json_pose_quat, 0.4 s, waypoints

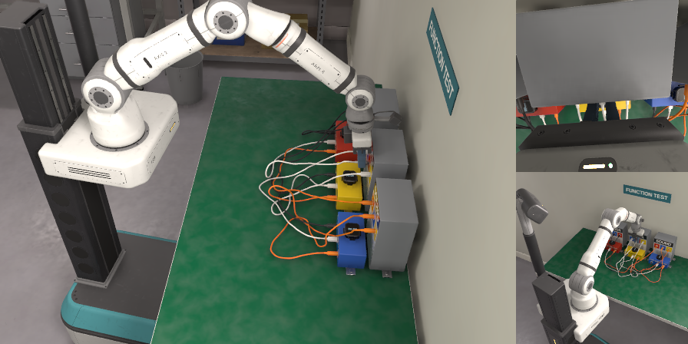R 739 65 124, 14 2 -99, 14 -99 0, 11. Base. Camera 719 -1058 1090, -17 71 -68, 97 23 0
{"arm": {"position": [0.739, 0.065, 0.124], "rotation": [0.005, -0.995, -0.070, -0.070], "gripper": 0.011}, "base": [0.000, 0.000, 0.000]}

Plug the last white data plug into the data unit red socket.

{"arm": {"position": [0.747, 0.067, 0.124], "rotation": [0.006, -0.994, -0.070, -0.079], "gripper": 0.000}}
